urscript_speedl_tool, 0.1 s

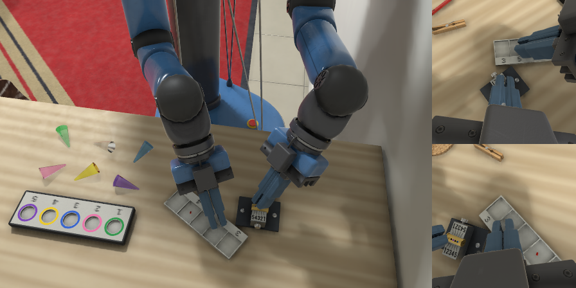R -1 599 258, 26 77 -58, -95 10 -30, 6. L 80 568 280, -46 79 -40, -56 9 82, 2. Camera 635, 0 82 57, 100 0 0

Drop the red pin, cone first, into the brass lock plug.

speedl(in_tool([-0.012, 0.000, -0.010, -0.13, 0.24, -0.15]), a=5) # right
rq_move(233) # right
speedl(in_tool([-0.007, 0.002, 0.018, -0.32, -0.09, -0.02]), a=5) # left
rq_move(241) # left
